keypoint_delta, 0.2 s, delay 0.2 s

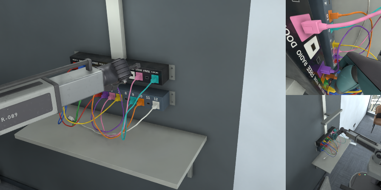R -179 555 1291, -36 -8 93, -13 99 4, 0, tips 13 39 122, 16 60 122, 7 33 70, -8 29 64, -17 31 56. Base. Camera 820, -2 46 89, 100 5 0

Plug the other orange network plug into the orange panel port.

R503495506502499501498508500t508537478i508462481m500500500r499500499l501500501
